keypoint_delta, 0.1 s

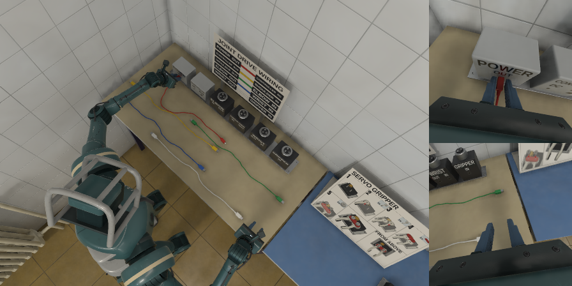R 226 1332 120, 48 71 51, 73 0 -68, 30. L -157 1413 914, 49 69 53, 73 0 -68, 19. Base. Camera 2262, 3 93 35, 100 -3 0

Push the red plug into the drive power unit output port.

R500500500499500500500500500 L499500499506500495493500507 B500500500
